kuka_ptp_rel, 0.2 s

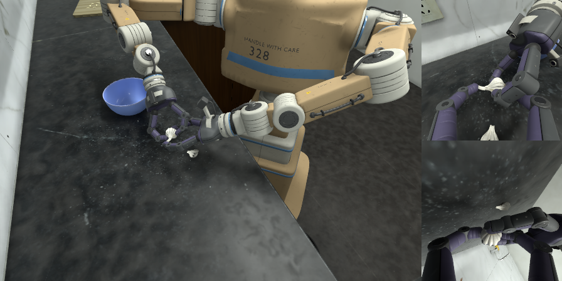R joints 110 62 -108 121 -30 -7 47, 491 -191 886, 56 58 -59, -34 81 48, 23, tips 0 -21 130, 0 18 130. L joints 103 -2 -120 74 6 4 -171, 491 -195 895, 22 -90 -37, -98 -20 -10, 47, tips 0 32 146, 0 -32 147. Torso joints 347. Camera 900 97 1401, -63 -27 -73, -38 92 -2

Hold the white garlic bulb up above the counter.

R: GRIP(8.5)
R: SET_index({index_x 0.0, index_y 1.5, index_z 1.1})
L: GRIP(31.1)
L: SET_thumb({thumb_x 0.0, thumb_y -3.3, thumb_z -0.8})
L: SET_index({index_x 0.0, index_y 4.1, index_z -0.8})
